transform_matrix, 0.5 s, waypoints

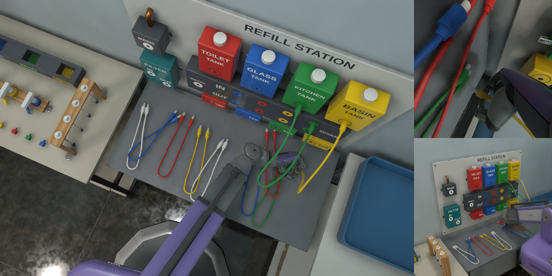R 562 -403 790, -50 -74 -45, 85 -53 -8, 0, tips 17 36 104, 19 58 104, 7 32 76, -8 29 70, -16 30 60. Base. Camera 308 -129 2017, 25 6 -97, 23 -97 -1
matrix: 0.177 0.846 -0.503 0.562 0.423 -0.527 -0.737 -0.403 -0.889 -0.082 -0.451 0.790; gripper: 0.000; thumb: 0.017 0.036 0.104; index: 0.019 0.058 0.104; middle: 0.007 0.032 0.076; ring: -0.008 0.029 0.070; little: -0.016 0.030 0.060
base: 0.000 0.000 0.000

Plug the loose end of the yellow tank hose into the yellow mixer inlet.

matrix: 0.599 0.725 -0.339 0.573 0.589 -0.686 -0.427 -0.342 -0.542 0.056 -0.838 0.799; thumb: 0.022 0.062 0.084; index: 0.025 0.033 0.082; middle: 0.007 0.032 0.070; ring: -0.008 0.028 0.064; little: -0.016 0.031 0.058
